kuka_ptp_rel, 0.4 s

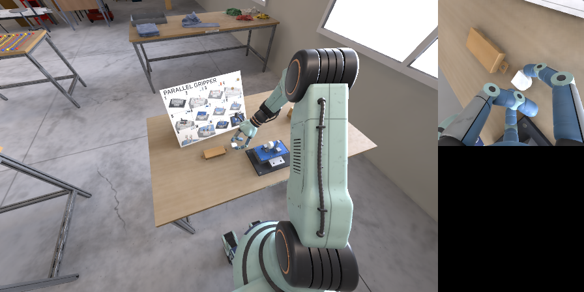R joints 22 39 100 46 62 35, 459 -36 36, 0 65 -76, -1 -76 -65, 43, tips 0 28 102, 27 15 147, -26 15 146. Torso joints 278. Base. Camera 41 187 658, 55 -19 -81, -32 -95 0

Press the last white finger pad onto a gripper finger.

PTP_REL {A1 0.00, A2 1.15, A3 -0.27, A4 0.35, A5 -0.61, A6 -0.74}
GRIP(42.9)
